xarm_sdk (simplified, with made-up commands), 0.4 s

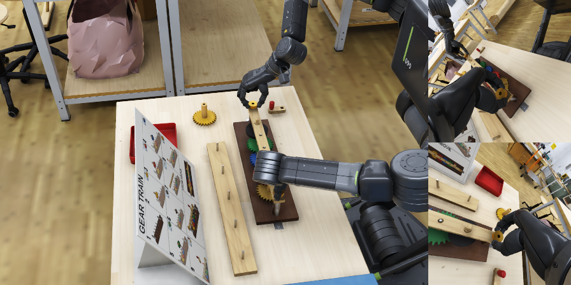R 479 -181 111, -1 -1 -100, 97 -23 -1, 20, tips 16 29 124, 24 64 125, 6 65 125, -10 40 59, -21 40 53. L 478 189 110, -1 1 -100, 39 92 1, 21, tips 16 -29 124, 24 -64 125, 6 -65 126, -9 -40 58, -21 -40 53. Base. Camera 734 971 1084, -8 -71 -70, -99 12 -2
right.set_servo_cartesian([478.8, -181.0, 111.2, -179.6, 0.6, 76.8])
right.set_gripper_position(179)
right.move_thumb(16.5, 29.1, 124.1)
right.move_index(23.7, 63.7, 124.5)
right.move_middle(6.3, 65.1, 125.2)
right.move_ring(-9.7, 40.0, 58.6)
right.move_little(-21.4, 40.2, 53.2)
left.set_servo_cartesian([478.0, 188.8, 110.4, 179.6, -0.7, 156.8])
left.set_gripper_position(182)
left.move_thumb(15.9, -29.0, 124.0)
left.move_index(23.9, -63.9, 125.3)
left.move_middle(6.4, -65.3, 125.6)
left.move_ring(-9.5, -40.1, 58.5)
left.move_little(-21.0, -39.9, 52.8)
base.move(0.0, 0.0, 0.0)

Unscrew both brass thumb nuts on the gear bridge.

right.set_servo_cartesian([479.2, -181.7, 110.4, -179.8, 0.0, 121.7])
right.set_gripper_position(49)
right.move_thumb(14.4, 49.2, 117.0)
right.move_index(22.6, 57.2, 122.6)
right.move_middle(5.8, 55.2, 121.7)
right.move_ring(-9.8, 41.4, 56.5)
right.move_little(-21.5, 41.6, 51.4)
left.set_servo_cartesian([479.2, 188.6, 110.7, 179.5, 0.0, 201.8])
left.set_gripper_position(51)
left.move_thumb(16.9, -48.6, 117.6)
left.move_index(22.6, -54.7, 122.5)
left.move_middle(5.6, -53.9, 121.2)
left.move_ring(-10.5, -41.6, 56.5)
left.move_little(-21.0, -40.8, 51.8)
base.move(0.1, 0.0, 0.0)
